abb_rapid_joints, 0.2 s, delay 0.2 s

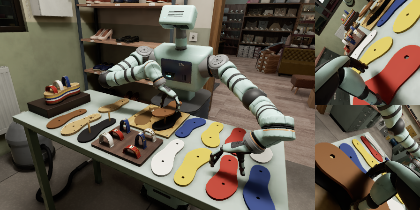R joints 78 30 -54 120 96 -86 32, 364 84 88, 4 2 -100, -1 100 2, 65, tips 12 -1 105, 18 76 105, 4 79 105. L joints 66 57 -21 43 137 -123 -50, 596 409 44, 5 -1 -100, -4 100 -1, 80, tips 13 7 104, 18 -85 105, 3 -86 105. Torso joints 170. Base. Camera 1151 446 473, -81 -44 -40, -49 87 3
T_ROB_R: MoveAbsJ [78.1,29.6,-54.4,119.5,95.9,-86.5,32.4], vmax, fine, tool0;
T_ROB_R: g_MoveTo 65.4;
T_ROB_R: Set_thumb [12.4,-0.7,104.5];
T_ROB_R: Set_index [17.6,75.7,105.3];
T_ROB_R: Set_middle [3.5,78.9,105.0];
T_ROB_L: MoveAbsJ [65.8,56.5,-21.1,43.4,137.4,-123.2,-50.1], vmax, fine, tool0;
T_ROB_L: g_MoveTo 79.9;
T_ROB_L: Set_thumb [12.6,6.9,104.4];
T_ROB_L: Set_index [17.7,-85.4,105.5];
T_ROB_L: Set_middle [3.5,-85.6,105.3];
Set_torso [170.4];
Set_base [0.0,0.0,0.0];

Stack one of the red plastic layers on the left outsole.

T_ROB_R: MoveAbsJ [78.1,28.9,-54.8,118.3,96.3,-86.3,31.8], vmax, fine, tool0;
T_ROB_R: g_MoveTo 50.5;
T_ROB_R: Set_thumb [12.7,12.4,105.0];
T_ROB_R: Set_index [17.1,67.7,105.4];
T_ROB_R: Set_middle [3.6,74.9,105.0];
T_ROB_L: MoveAbsJ [64.4,55.8,-20.7,43.0,136.1,-121.7,-52.3], vmax, fine, tool0;
T_ROB_L: Set_thumb [12.8,6.8,104.7];
T_ROB_L: Set_index [17.8,-85.6,105.6];
